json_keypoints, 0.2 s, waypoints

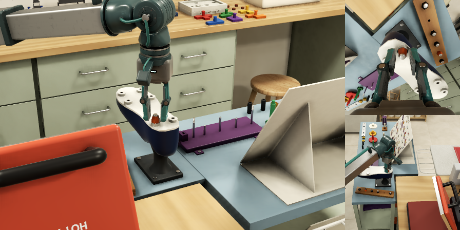R 650 -699 174, 0 -1 -100, -80 61 0, 26. Base. Camera 215 -1620 667, 41 80 -44, 89 -46 1
{"arm": {"points": [650.0, -697.9, 293.9, 668.2, -712.3, 174.0, 631.9, -684.7, 173.8]}, "base": [0.0, 0.0, 0.000]}

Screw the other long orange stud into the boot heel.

{"arm": {"points": [649.3, -682.4, 324.5, 669.9, -696.0, 204.8, 625.7, -684.5, 204.7]}, "base": [-0.2, 0.0, 0.000]}
